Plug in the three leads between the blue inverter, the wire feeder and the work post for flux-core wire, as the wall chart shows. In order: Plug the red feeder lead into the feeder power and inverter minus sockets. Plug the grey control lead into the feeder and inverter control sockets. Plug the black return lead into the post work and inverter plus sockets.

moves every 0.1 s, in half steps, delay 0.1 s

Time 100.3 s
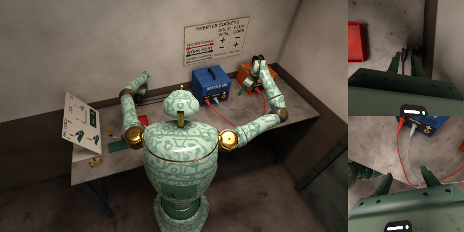C547 R602725509477596516558500581076e632704438 L417780552463593496490501599030e418713486

hold
hold
L498514498
L498530498500498502500
L498546498500496502500
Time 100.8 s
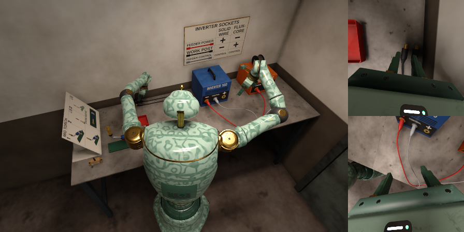C547 R602725509477596516558500581076e632704438 L417782552463593496490500599030e419716487

L500554498500494500500
L500550498
L500540498
L500530498
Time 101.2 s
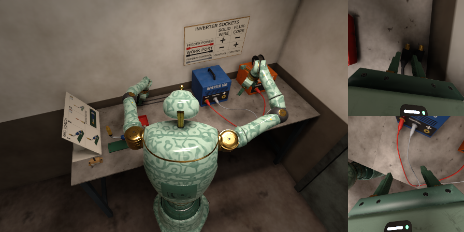C547 R602725509477596516558500581076e632704438 L417793552463593495487500599030e421723487

L500520498
L502510500
L502502500
hold
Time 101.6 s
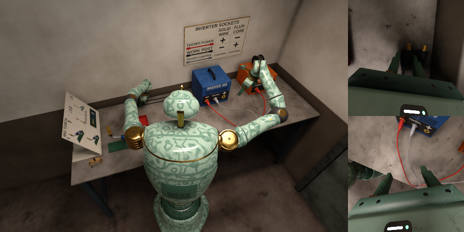C547 R602725509477596516558500581076e632704438 L417797552463593495487500599030e422725487

hold
hold
L500500500500500500470
hold
hold
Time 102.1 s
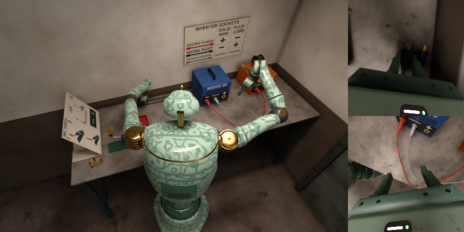C547 R602725509477596516558500581076e632704438 L417797552463593495487500599023e422725488

L500500498
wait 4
L500488498
L500474498
L498450496502502500500
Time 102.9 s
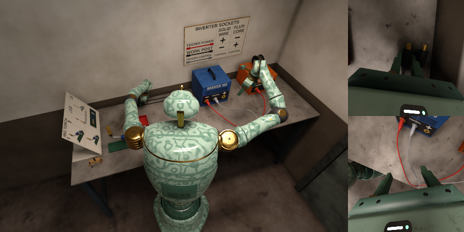C547 R602726509477596516558500581076e632704438 L417795552463593495487500599023e421723487

L494430490500506500500
L483408479500512500500
L470398463500522500500
L458400446498534500500
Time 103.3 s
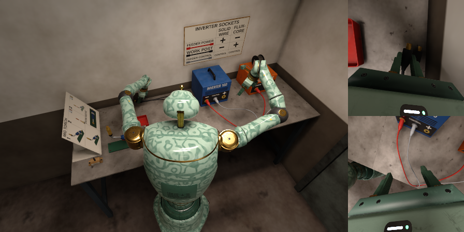C547 R603726509477596516558501581076e632704438 L415779549462593499494499600023e409708482

L447412430498542500500
L436428417498550500500e385456401
L430442409498556500500
L428450405496558500500
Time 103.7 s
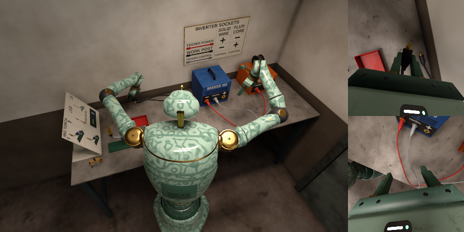C547 R603726509476596516558501581076e632704438 L403762533464592512528499596023e385698461

L434454409496556500500e408524376
L451464428498544500500
L466478453498528500500
L483488477498514500500
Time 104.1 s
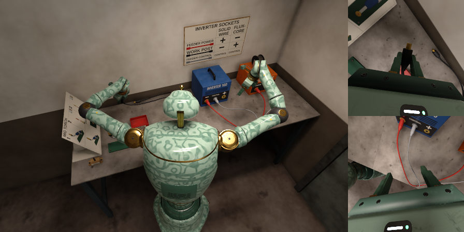C547 R602725509477596516558500581076e632704438 L391754516470592524561499580023e370703440

L494494492498506500500
hold
hold
hold
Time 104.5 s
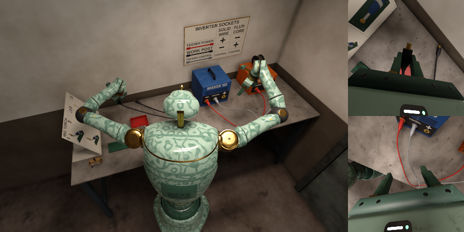C547 R602725509477596516558500581076e632704438 L390753514471593524564500577023e370703439

hold
hold
hold
hold
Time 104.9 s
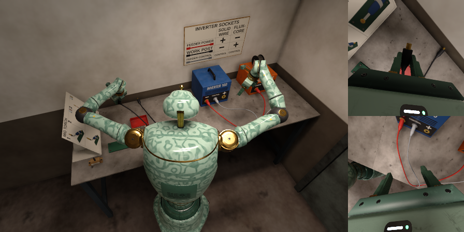C547 R602725509477596516558500581076e632704438 L390753514471593524564500577023e370703439

hold
L502500500
L506500502 B500501502
L510498506500502500500 B500502503
L512498507 B500502505
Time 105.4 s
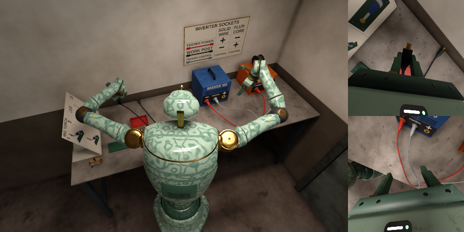C547 R602725509477596516558500582076e632704438 L390753514471593524564500577023e370703439

L516498509500502500500 B499502507
L522498513500504500500 B499503508
L526498515500506500500 B500504509
L528500517 B500504511
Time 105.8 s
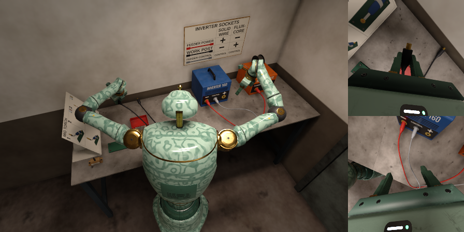C547 R598725511476596516556500583076e629704441 L390753515471593524564500577023e369701440

L534500519502506498500 B499505513
L538498522502508498500 B499505515
L540498522500506500500 B499506516
L544498527500506500500 B499507517
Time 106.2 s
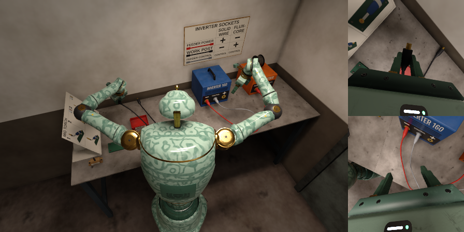C547 R591725515476596515553500585076e625704446 L390753515471593524564500577023e368699440

L549498529500508500500 B499507518
L551500530500508498500 B499507519
L554498531500508498500 B499507520
L556498532502510500500 B498508522
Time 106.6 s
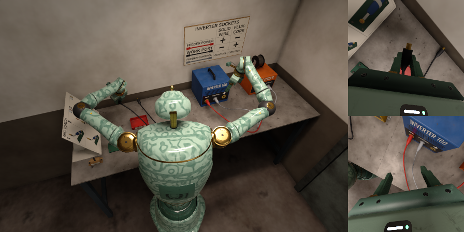C547 R580725519475596513548500588076e618704453 L391753515471593524564500577023e368696442

L557500533502510500500 B498508523
L559498534500510498500 B499508523
L562498536500510498500 B499509523
L562498537500510500500 B499509523
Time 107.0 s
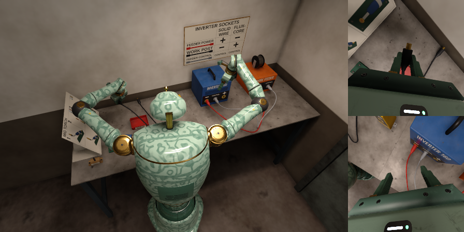C547 R567725524474596512542500591076e609704460 L391753515471593524564500577023e368694442

L561500536500510500500 B498509524
L565498536502510498500 B498509525
L564498537502510498500 B499509525
L563498538500510500500 B499509524
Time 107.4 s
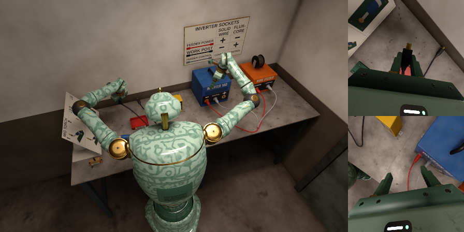C547 R553725528473596510535500594076e600704468 L391753515471593524564500577023e368694441

L565500538500510500500 B498510524
L563498535500510500500 B498509524
L559498533501510498500 B499509524
L563498535501510498500 B499509524
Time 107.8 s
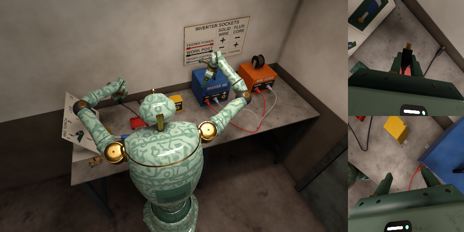C547 R539725531473596508528500596076e589704474 L391753515471593524564501577023e370694441

L560500536500510500500 B498508522
L556498533502510501500 B498508521
L557496531502510501500 B499508521
L551498529501508498500 B499508521
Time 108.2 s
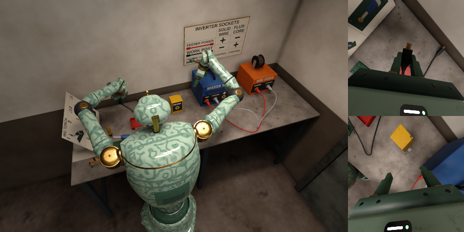C547 R526725532472596506522500598076e580704479 L391753515471593524565500576023e372694439

L549500529501508498500 B499507520
L548498526500508500500 B499507518
L546498524500506500500 B499506516
L541498522502506501500 B499506515
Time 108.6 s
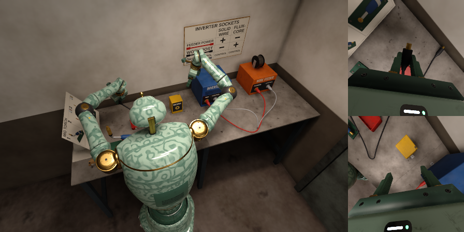C547 R514725533472596504516500599076e572704483 L391753515471593524564501576023e375695438

L535498520502506501500 B499505515
L531498519501506498500 B499505513
L530498516 B500504511
L527498513500504500500 B500504509
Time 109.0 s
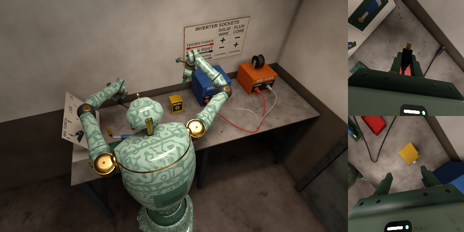C547 R505725533472596503512500599076e566704486 L391753515471593524564500576023e376696437

L521500513 B499503508
L516498508500502500500 B499502507
L512496504 B500502505
L508498502500502500500 B500501503
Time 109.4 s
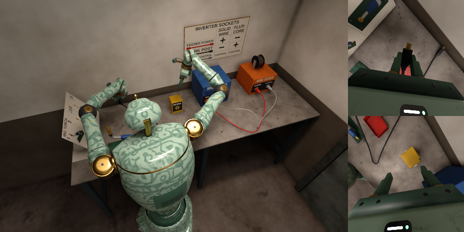C547 R501725533472596502509500600076e562704487 L391753515471593524564500577023e378697436

L504500502
hold
hold
hold
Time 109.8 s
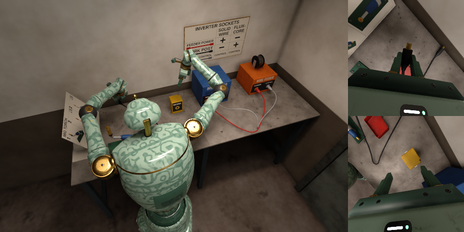C547 R500725534472596502509500600076e562704487 L391753515471593524564500577023e378697436

R487504502500490496464
R471510507500478491500
R448518513501462485500
R432524518502448479500
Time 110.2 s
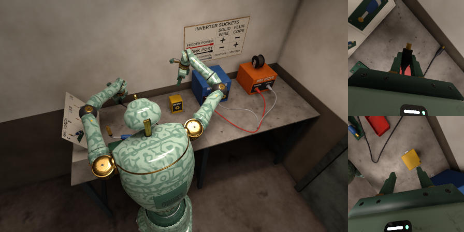C547 R496727535476597499498500600040e555702491 L391753515471593524564500577023e378697436

R421526521506440476500
R417528524509438478500
R416528526514438478500
R415528528516436479500
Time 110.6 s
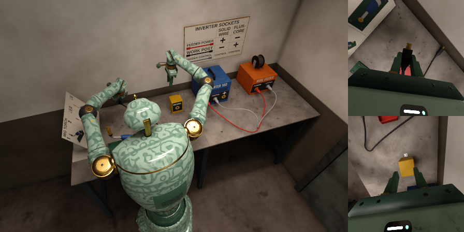C547 R479733540495600496454501589040e532696498 L391753515471593524564500577023e378697436

R413528531517436480500
R412528533520436483500
R412526533523436487500
R411526532524436488500
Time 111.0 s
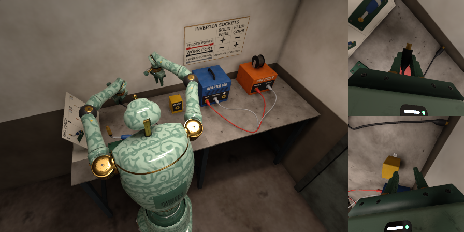C547 R460740547508599510418501557040e511695499 L391753515471593524564500577023e378697436

R408526533527436492500
R405528534528436494500
R405528534528436499500
R408530533527438501500
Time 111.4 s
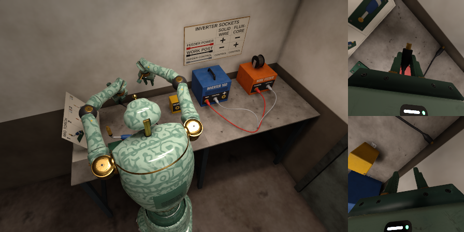C547 R440746554505595531401501513040e496700497 L391753515471593524564500577023e378697436

R419542529523446503500
R431556523520454504500
R445576518517464507500
R457586513512472507500
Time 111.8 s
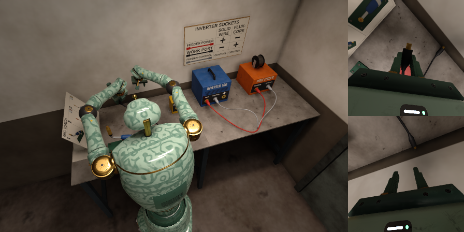C547 R423757560489589544403501474040e490710497 L391753515471593524564500577023e378697436

R464590513511476506500
R468584510509478505500
R476564507507484504500
R484542505504490505500
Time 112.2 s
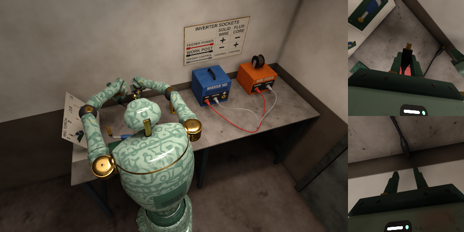C547 R415776562479586546409501458040e486722496 L391753515471593524564500577023e378697436

R494518503503496504500
R498506499
hold
hold
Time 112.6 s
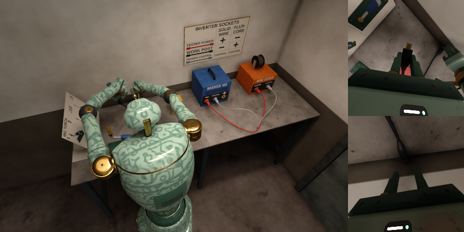C547 R414780563476585547411500455040e486724496 L391753515471593524564500577023e378697436

R504512497
R506528494
R506546492502498501500
R507556490
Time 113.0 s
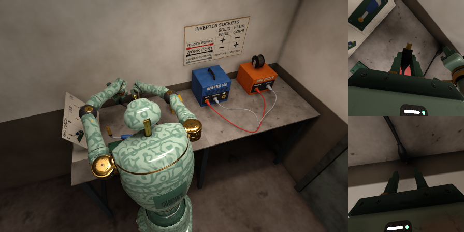C547 R414784562476585547411500455040e487727497 L391753515471593524564500577023e378697436

R504554493
R500544496
R499530497
R503522499
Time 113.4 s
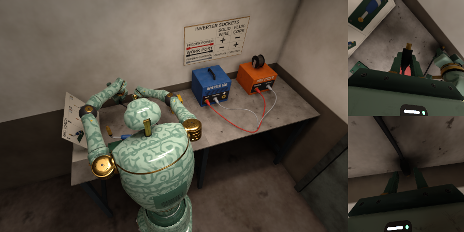C547 R415795561476585547411500454040e487732496 L391753515471593524564500577023e378697436

R501512498
hold
hold
R500498500500500500460
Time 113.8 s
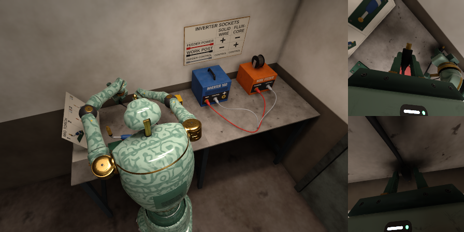C547 R415798561476585547411500454040e486733495 L391753515471593524564500577023e378697436

hold
R501498498
hold
hold
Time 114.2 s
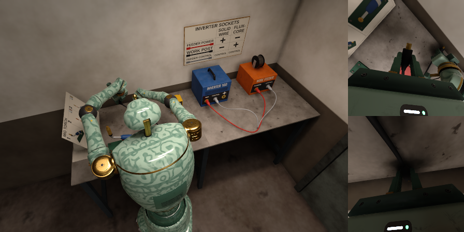C547 R415798561476585547411500454023e486733495 L391753515471593524564500577023e378697436

hold
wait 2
R502490496e507502504
R503478495 L501496498
R506460492 L498490490
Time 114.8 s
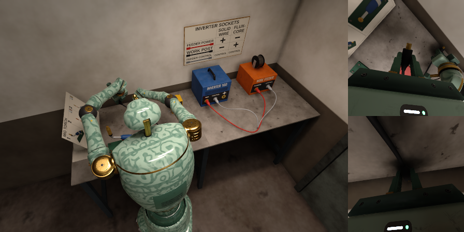C547 R415796561476585547411500454023e488733496 L391753515471593524564500577023e378697436

R509444487 L494482481500502500500
R518430483 L487468468499504497500
R527420483498502499500 L482458457497506496500
R536410483496504498500 L480452449496508498500
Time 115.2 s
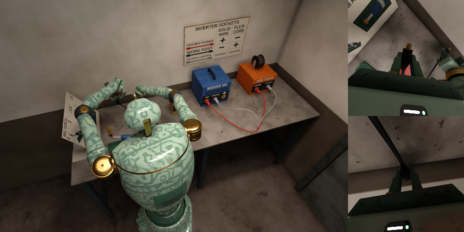C547 R419781558476584548411500455023e496724500 L388747509473593525567500575023e372692430

R541406483 L479450446496508498500
R543406482498504499500 L479448446497506496500
R545404483498506499500 L478446448497506496500
R549406481496506498500 L479448446496506498500
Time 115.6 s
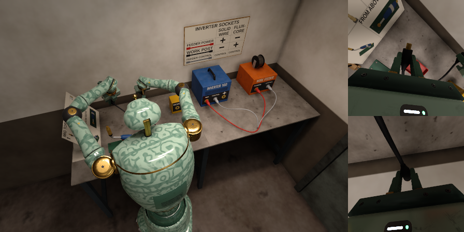C547 R428761555478585548409500458023e507711502 L383736498476594525571500571023e363685420

R555410477496504498500 L479448446496508498500
R568416470496506498500 L479448446496508498500
R579420462496508498500e573460491 L479448446496506498500
R586424457496508498500e579464487 L478450448496506498500
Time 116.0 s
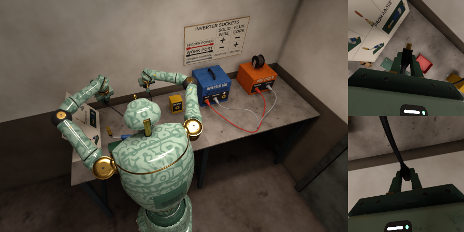C547 R442743548480586547407500462023e521700501 L379726486478594524574500567023e358679409

R590426457495508497500 L481454451497506496500
R593430457495508497500 L486466463496504498500
R592430454495510497500 L492476477498504499500
R589434456495508497500 L497488489
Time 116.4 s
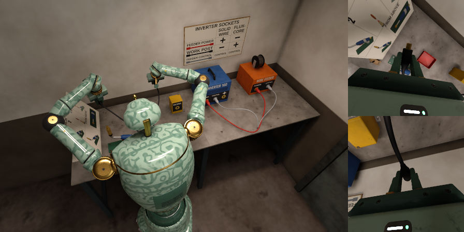C547 R461728539484587547405500468023e538693495 L375718478480595524577500564023e355676401

R580438461496508498500 L498496495
R559454470496506498500
R539470482496504498500
R518484491 L500498500
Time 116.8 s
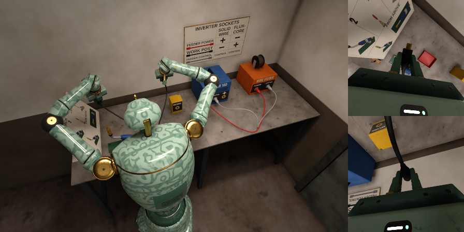C547 R474718533487588545404500472023e549689490 L375718478480595524577500564023e354676401

hold
R501498498
hold
hold
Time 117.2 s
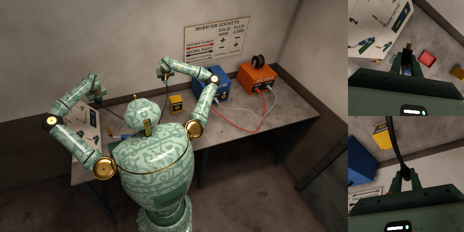C547 R475717532487588545404500472023e549689489 L375718478480595524577500564023e354676401

hold
hold
hold
B500499500
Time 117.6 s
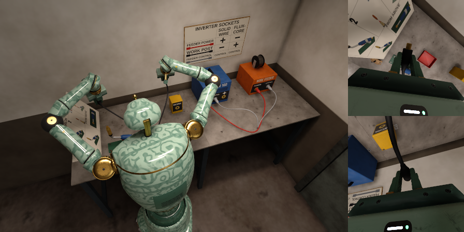C547 R475717532487588545404500472023e549689489 L375718478480595524577500564023e354676401

B499495499
B497488497
B495482496
B494477494
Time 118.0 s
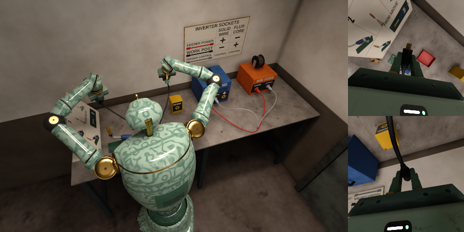C547 R481717534488588545404500473023e554689490 L380718480481595524577500563023e359676403

B493471493
B492466492
B490461491
B489457489
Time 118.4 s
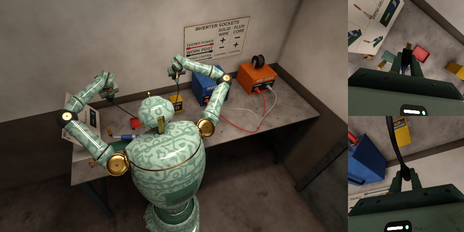C547 R499717537489588545403500476023e572689492 L397718486481595525579500561023e374676409

B488454488
B487451488
B487449488
B487448488
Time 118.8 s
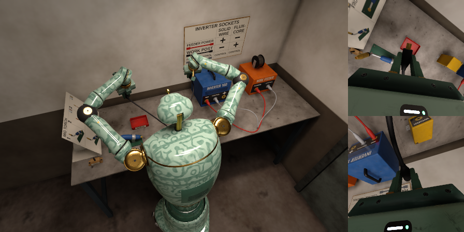C547 R526717541490588546402500479023e597689493 L422718493482595525581500559023e397676417

B486447487
B486448487
B487449487
B488450488
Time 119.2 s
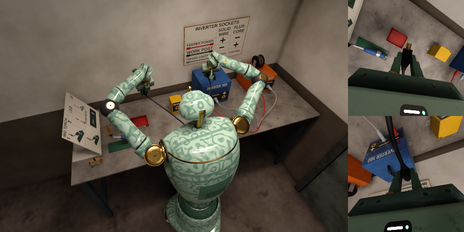C547 R555717544492588546401500483023e624689493 L450718500483595526583500555023e421676426

B488453489
B488455489
B489459490
B491464491
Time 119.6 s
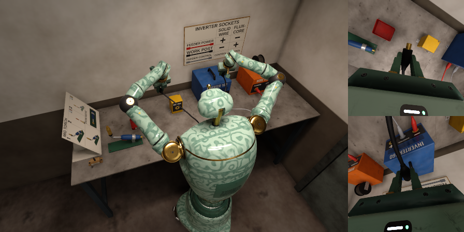C547 R581717546493588546401500486023e647689493 L474718506484595527585500553023e442676432

B492468492
B494474494
B495480495
B496486496
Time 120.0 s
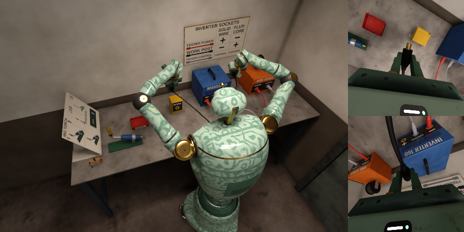C547 R596717547494588546401500488023e661689492 L488718509484595527586500551023e455676436

B498491498
hold
hold
hold
